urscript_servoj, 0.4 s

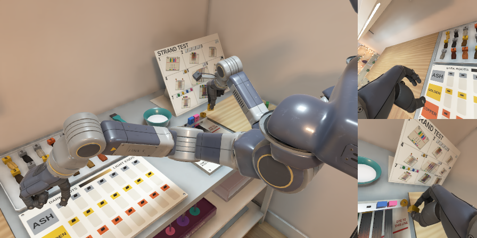R joints -48 47 45 93 -54 -89 21, 548 -157 115, 0 0 -100, 80 -59 0, 3, tips 15 33 124, 16 57 126, 6 45 63, -10 42 56, -22 42 51. L joints 1 65 61 95 -42 -88 -32, 457 526 165, 0 -1 -100, -71 -70 1, 36, tips 16 -21 124, 24 -72 126, 6 -72 125, -10 -40 66, -22 -39 60. Torso joints 540. Base. Camera -43 627 692, 58 -59 -56, -70 -72 3
servoj([-0.8326, 0.8150, 0.7870, 1.6300, -0.9370, -1.5589, 0.3732]) # right
rq_move(247) # right
set_thumb([0.015, 0.033, 0.124]) # right
set_index([0.016, 0.057, 0.126]) # right
set_middle([0.006, 0.045, 0.063]) # right
set_ring([-0.010, 0.042, 0.056]) # right
set_little([-0.022, 0.042, 0.051]) # right
servoj([0.0180, 1.1268, 1.0592, 1.6591, -0.7337, -1.5390, -0.5652]) # left
rq_move(160) # left
set_thumb([0.016, -0.021, 0.124]) # left
set_index([0.024, -0.072, 0.126]) # left
set_middle([0.006, -0.072, 0.125]) # left
set_ring([-0.010, -0.040, 0.066]) # left
set_little([-0.022, -0.039, 0.060]) # left
set_torso([0.540])
set_base([0.000, 0.000, 0.0000])

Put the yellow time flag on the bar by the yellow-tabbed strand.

servoj([-0.8444, 0.8401, 0.7417, 1.5452, -0.6950, -1.4830, 0.0778]) # right
rq_move(255) # right
set_thumb([0.017, 0.047, 0.121]) # right
set_index([0.018, 0.044, 0.121]) # right
rq_move(159) # left
set_middle([0.006, -0.073, 0.125]) # left
set_ring([-0.010, -0.041, 0.065]) # left
set_little([-0.021, -0.039, 0.060]) # left
set_base([0.000, 0.000, 0.0001])
